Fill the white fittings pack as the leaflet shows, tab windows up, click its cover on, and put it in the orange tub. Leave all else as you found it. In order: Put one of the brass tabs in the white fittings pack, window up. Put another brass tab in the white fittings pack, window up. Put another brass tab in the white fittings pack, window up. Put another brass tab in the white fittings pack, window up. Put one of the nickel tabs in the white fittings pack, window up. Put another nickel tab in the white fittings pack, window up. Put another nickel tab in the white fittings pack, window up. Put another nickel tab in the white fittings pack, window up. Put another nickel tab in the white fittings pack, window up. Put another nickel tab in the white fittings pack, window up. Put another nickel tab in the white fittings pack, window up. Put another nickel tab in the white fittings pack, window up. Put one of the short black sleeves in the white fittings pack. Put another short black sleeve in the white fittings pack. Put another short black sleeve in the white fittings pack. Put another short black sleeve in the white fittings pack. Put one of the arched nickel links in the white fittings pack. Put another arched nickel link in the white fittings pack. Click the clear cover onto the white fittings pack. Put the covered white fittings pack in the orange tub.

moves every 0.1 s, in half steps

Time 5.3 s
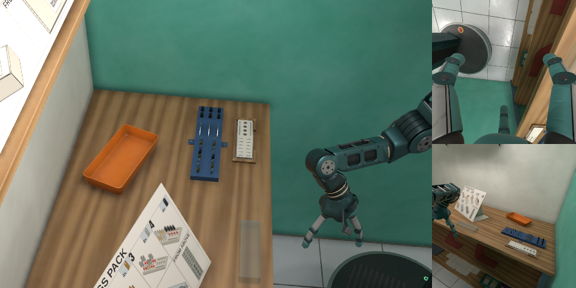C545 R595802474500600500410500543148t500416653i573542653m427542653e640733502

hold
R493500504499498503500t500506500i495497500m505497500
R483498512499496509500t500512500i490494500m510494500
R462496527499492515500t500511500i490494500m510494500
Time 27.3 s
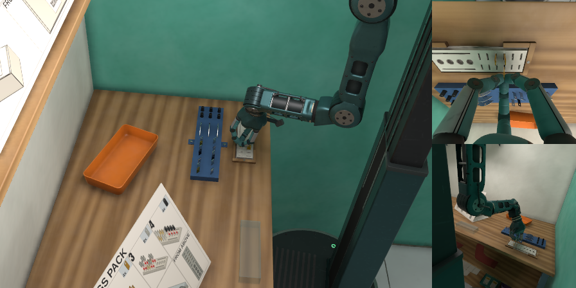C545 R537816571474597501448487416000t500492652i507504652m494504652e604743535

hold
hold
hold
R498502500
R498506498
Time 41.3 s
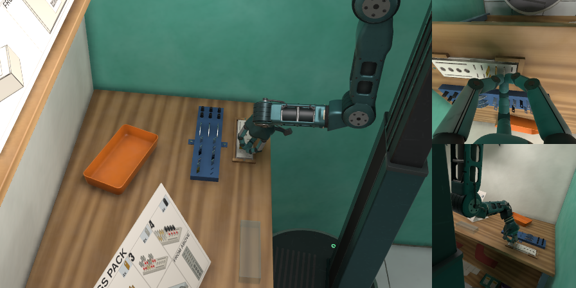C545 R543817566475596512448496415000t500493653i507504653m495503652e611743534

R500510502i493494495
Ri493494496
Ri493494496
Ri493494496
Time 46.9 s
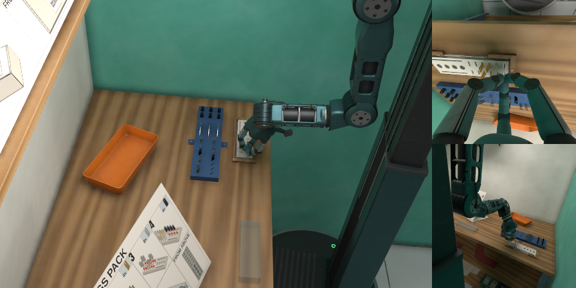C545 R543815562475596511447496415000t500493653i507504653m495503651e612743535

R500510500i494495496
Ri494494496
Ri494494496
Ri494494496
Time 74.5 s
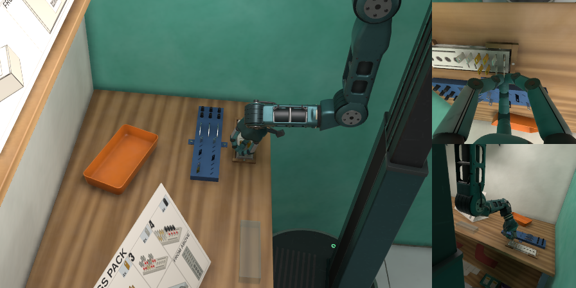C545 R537816562475596512448497415000t500493652i507504652m495503651e606743535

R500506500i494495496
R498506500i494495496
R500508500i494494496
R500510502i494494496
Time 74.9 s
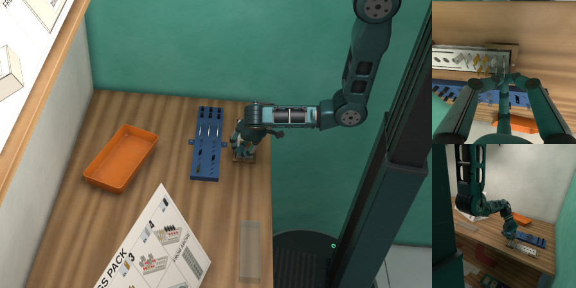C545 R536818562475596512448497415000t500493652i507504652m495503651e605743536

Ri494494496
Rt501505498i494494496
Rt501505498i494494496
Rt501505498i494494496m503499499
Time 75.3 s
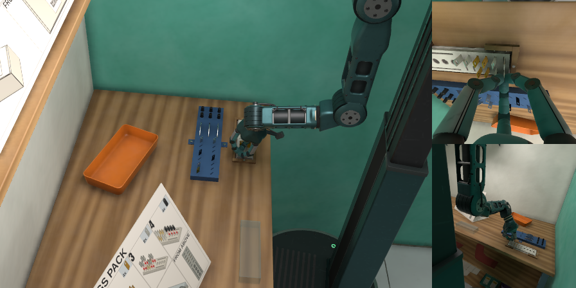C545 R537819563475596512448497415000t500493653i507504652m495503651e605743536

Rt501504498i495495497m502499499
R500500498t500502499i498498499m501500500
Rt500499500i501500500m500500499
Rt500499500m499501500
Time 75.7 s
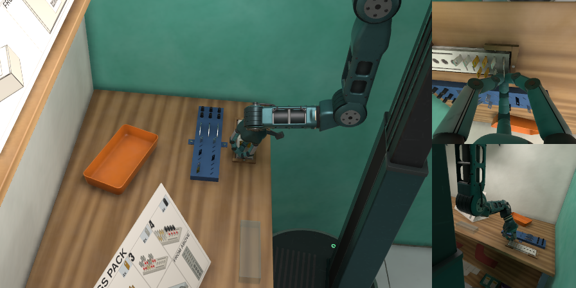C545 R537819562475596512448497415000t500492653i508504653m495503652e605743536

Rt500498500i502501500m498501500
Rt500498500m497502500
Rt500496500i504502500m496502500
Ri503501500
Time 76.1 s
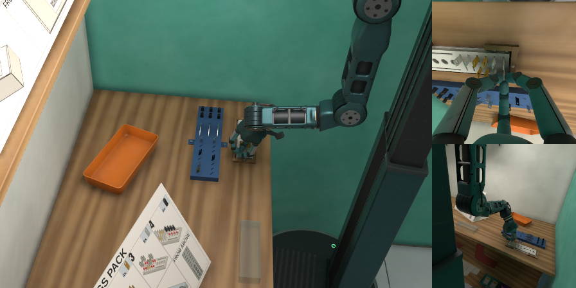C545 R537819562475596512448497415004t500489653i510506653m492505651e605743536

R500498500t500498500i501500500
R500488500
R500476500498498500500
R492470504498482500500m499501501
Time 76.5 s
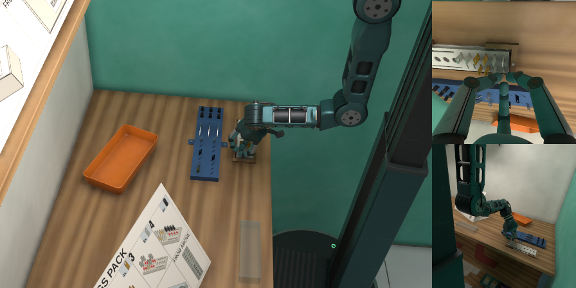C545 R536816562475596511448496414008t500487653i511506653m490506652e606743535

R481472511496462498500
R455480524494444496500
R432488535492436496500
R418496544492432496500
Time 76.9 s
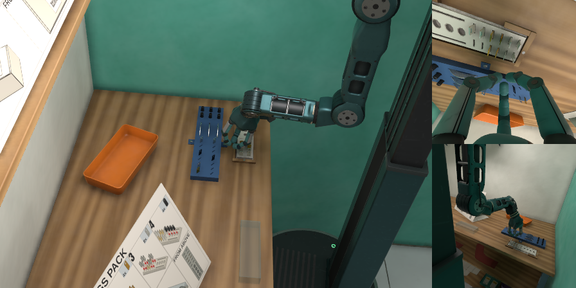C545 R528812566475597498480493402009t500487653i511506653m489506653e602744535

R418502544494434498500
R436506535494436498500
R459508524494442498500
R483506511496462500500
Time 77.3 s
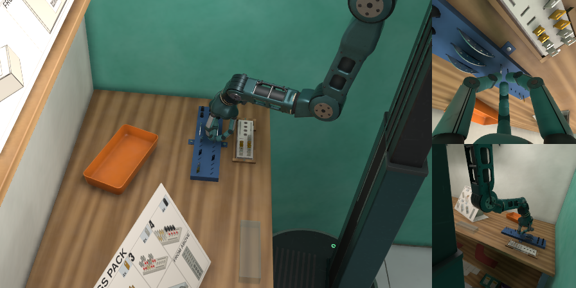C545 R515813573482597482524487404009t500487653i511506653m489506653e590743540

R494502502
hold
hold
R502508500
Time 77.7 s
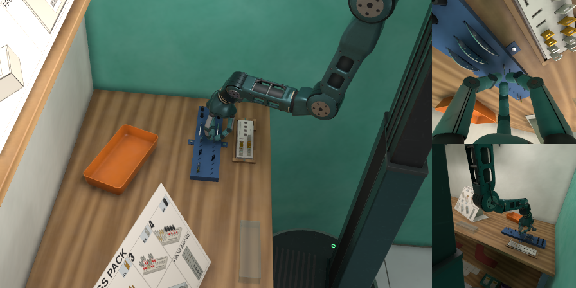C545 R514813574482597481531487406008t500487653i511506653m489506653e589743541

R502516500
R502518500
R500512500t500504500i497498500m503498500
R500508500t500506500i495497500m505497500
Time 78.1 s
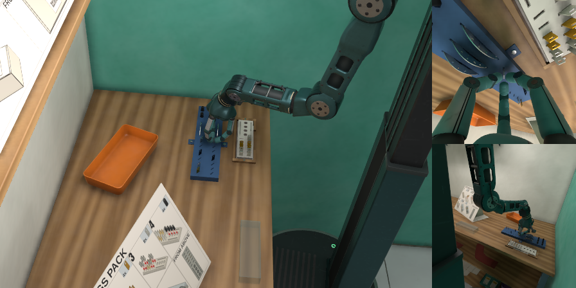C545 R515816574482597481531487406008t500488653i511506653m489506653e589743541

Rt500506500
Rt500505500i495497500m505497500
Rt500504497i496498497m504498497
R500502500t500507495i492495494m508496494
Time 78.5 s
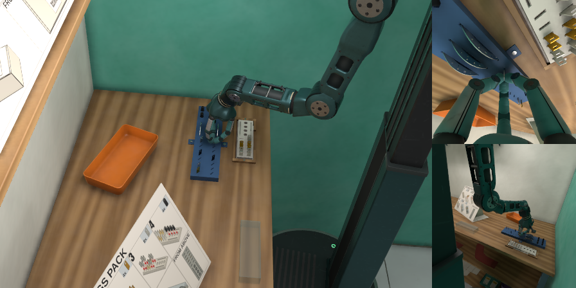C545 R515817574482597481531487406000t500492654i508504654m493504654e588743541

R500500500i491495493m508495494
R500492500t500508496m508495495
R500482500t500506497i492495496m504498498
R500470500t500505498i494496497m503499499
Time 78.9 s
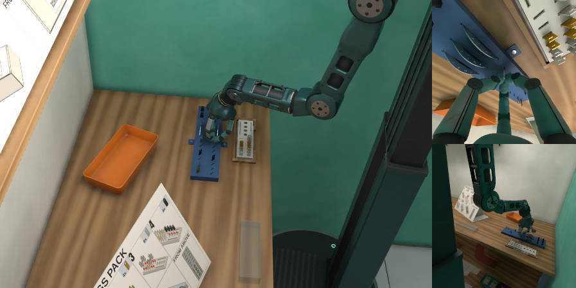C545 R514815574482597481531487406000t500493652i507504652m495503651e589743541

R502460500500504498500
R514464503498526498500
R530474507494548498500i493496496
R555486513492560496500
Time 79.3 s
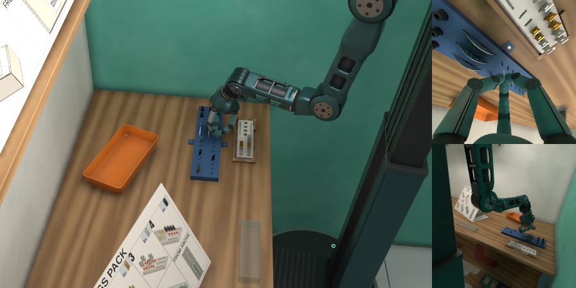C545 R517808574480596482514485402000t500492653i507504652m495503651e591743540

R571490521494562496500t500507497i492495496m505497498
R579500522494562496500i491494495m505497497
R577506520494560496500t500508496
R561514515492558496500i491494494
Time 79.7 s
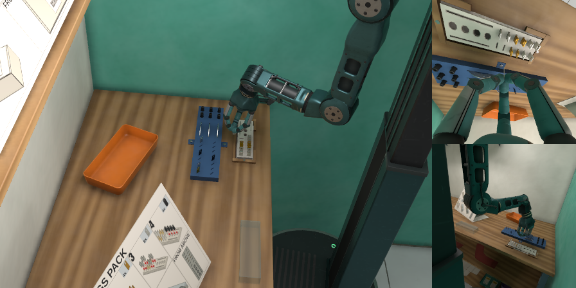C545 R532808578475596488471480406000t500493653i507504653m495503651e599744537

R539522510494554496500i491494494m505497497
R518532505496536496500t500506497i493494496m504498498
R504536502t500505497i494495496m503499498
R500530500i494495496
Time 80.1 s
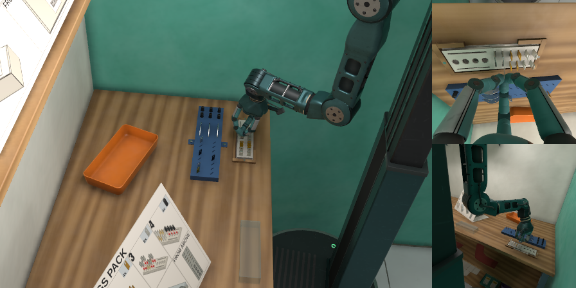C545 R538813580474596491447478418000t500493653i507504653m495503652e599744536

R500520500i493495496
Ri494495496m503499499
Ri494495496
Ri494495496
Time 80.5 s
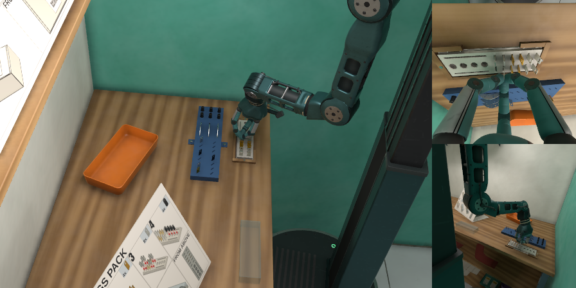C545 R538816580474596491448478418000t500493652i507504652m495503652e599744537

Ri494495496
Ri494494496
R500504500i494494496
R498506500i494494496
R498508500i494494496
R500506500i494494496
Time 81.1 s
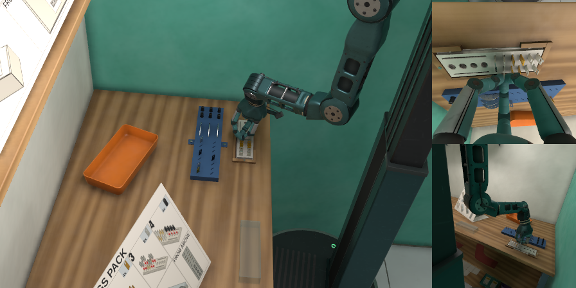C545 R537817580474596491448478418000t500493652i507504652m495503652e598744537

R500508500i494494496
R500510500i494494496
R500506500i494494496
Ri493494496
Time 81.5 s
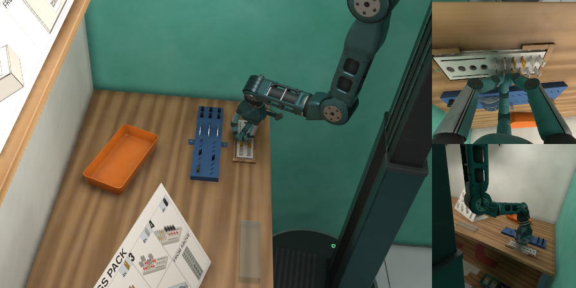C545 R537819580474596491448478418000t500493652i507504652m495503652e598744537

Ri493494496
Ri493494496
Rt500505498i495495497m502499499
Rt500502500i498498499m501500500
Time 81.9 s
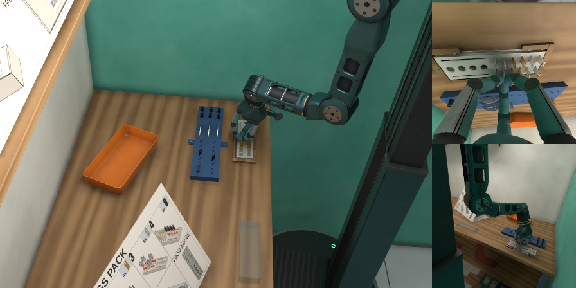C545 R537819580474596491448478418000t500492653i507504653m495503652e598744537

R500500502t500499500i501500500m499500500
Ri501501500m499501500
Rt500498499i502501499m498501499
Rt500498500m497501500
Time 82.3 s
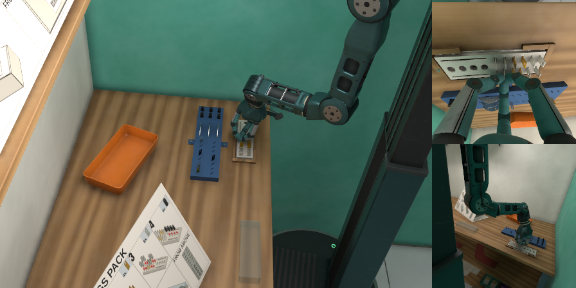C545 R537819580474596491448478418001t500491653i508505653m494504652e598744537

Rt500496500i504502500m496502500
Ri504502500
R500498500t500498500
R500490500i504502501
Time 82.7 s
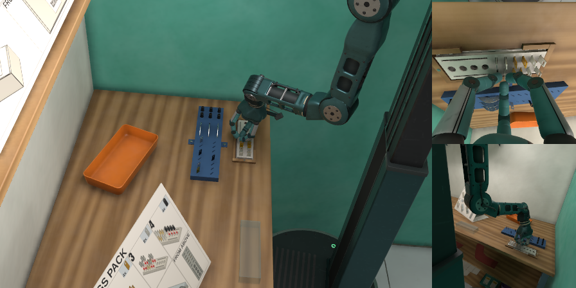C545 R537818580474596491448478418007t500487653i510506652m490505652e598744537

R500480498
R494474498502488502500i501500501
R486472497502474502500i499499500m499500500
R458478494504458502500
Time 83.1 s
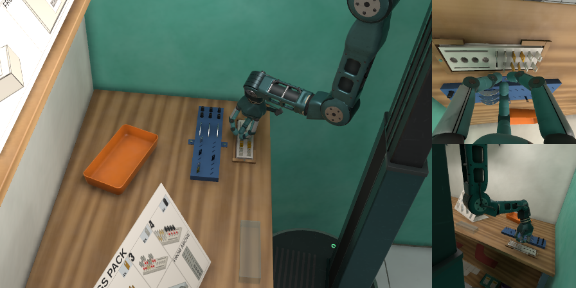C545 R536814580474596490455479413010t500487653i513507653m490506652e599744537

R425486488506446502500m499501501
R397492483508440504500
R385498480506440504500
R395502481506446504500
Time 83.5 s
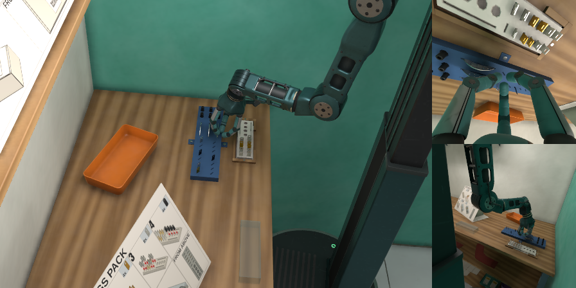C545 R518812577478596485493483402010t500487653i512507653m489507653e589743541

R413504484506450504500
R441506489504454502500
R464506494504458502500
R482504499504472504500
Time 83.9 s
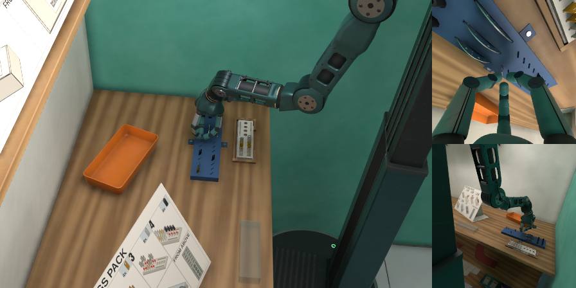C545 R504813574483597481526486404010t500487653i512507653m489507653e579740544

hold
hold
hold
R502510500
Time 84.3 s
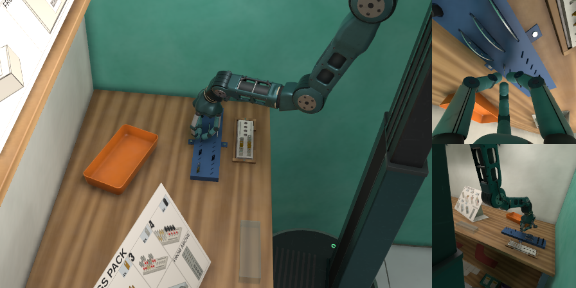C545 R503813574482597481531488406010t500487653i512507653m489507653e579740544

R502516500
R502518500
R500512500t500504500i497498500m503498500
R500508500t500506500i495497500m505497500
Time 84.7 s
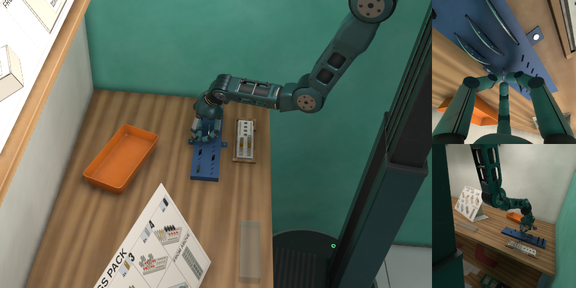C545 R504816574482597481531487406009t500488653i512507653m489506653e578740545

R498504500
R500502500t500506500i495497500m505497500
Rt500502499i498499499m503498499
Rt500505497i494496496m506496496
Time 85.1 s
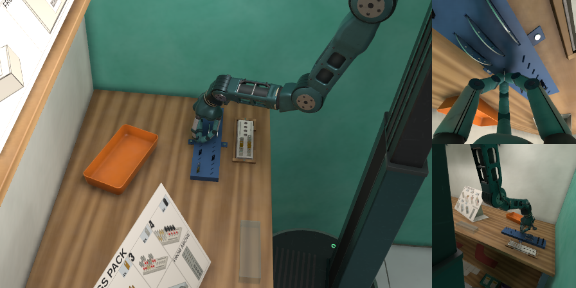C545 R503817574482597481531488406001t500492654i508505654m493504654e578740545

R500500500t500507495i491495494m509495494
R500492500
R500482500t500508496i491495495
R500468500t500507497i492495496m505497497
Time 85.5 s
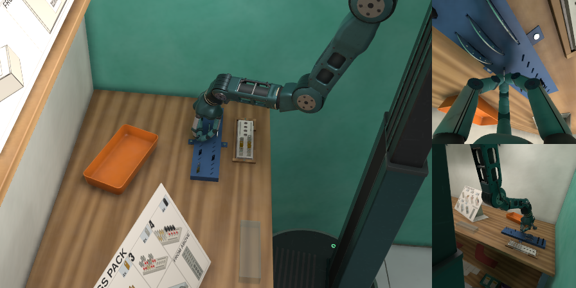C545 R504815574482597481531488406000t500493652i507504652m496503652e579740544

R504460500498506500500t500506498i494496497m503498498
R522464505496526498500
R547474514494548496500
R579484524494560496500t500506497i493495496m504498498
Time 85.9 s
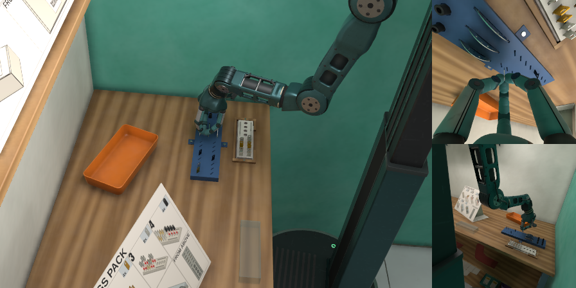C545 R508808575480596482514485402000t500493653i508504653m495503652e583741543

R606492531492562496500i492495495m505497497
R618500532492560496500t500507496i491494495m506497497
R612506531492560496500
R589514524494560496500i491494495
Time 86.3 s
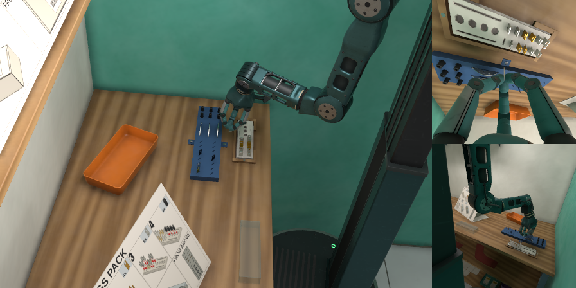C545 R530808582475596487471480406000t500493653i507504653m495503652e596743539

R559522517494556496500
R528532509496536496500i491494494
R508538504t500505497i494495496m503498498
R500530502i494495496
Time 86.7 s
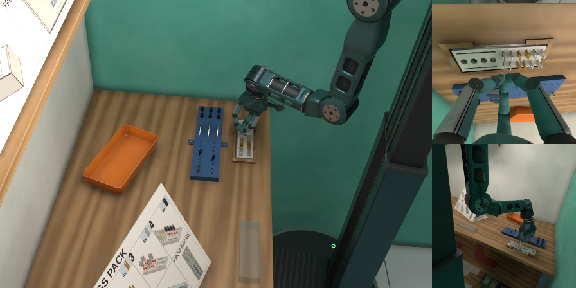C545 R538812584473596491447478418000t500493653i507504653m495503652e598744538

R500520500i494495496
R500510500t500506497i494495496
Ri494495496
R500500500i494495496
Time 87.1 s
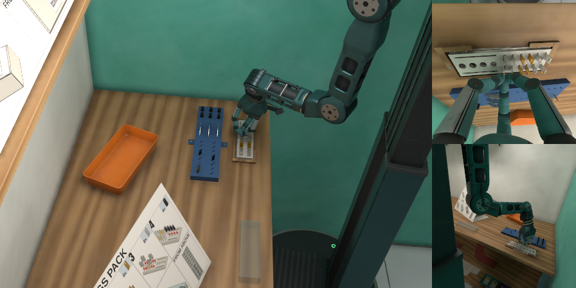C545 R538816584474596491448478418000t500493652i507504652m495503652e597744538

Ri494495496
Ri494495496
R500502498i494495496
R498504498i494494496
R498508498i494494496
R498508500i494494496
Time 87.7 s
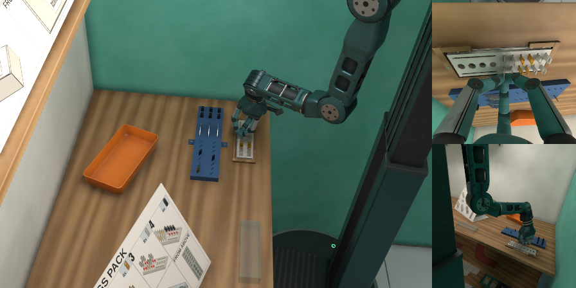C545 R538817584474596491448478418000t500493652i507504652m495503652e597743538

R500508500i494494496
R500508500i494494496
Ri494494496m503498498
Ri494494496
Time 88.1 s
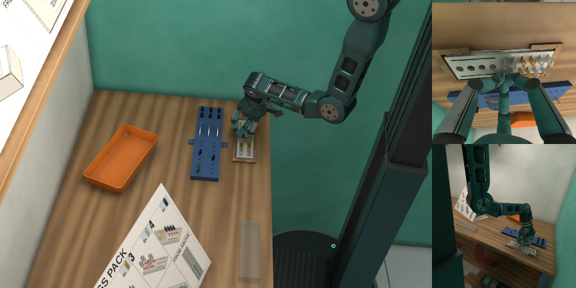C545 R538819584474596491448478418000t500493652i507504652m495503652e596743538

R500500500i494494496m502498499
Ri494494496
Rt500505498i495495497m502499499
Rt500502499i498498499m501499499
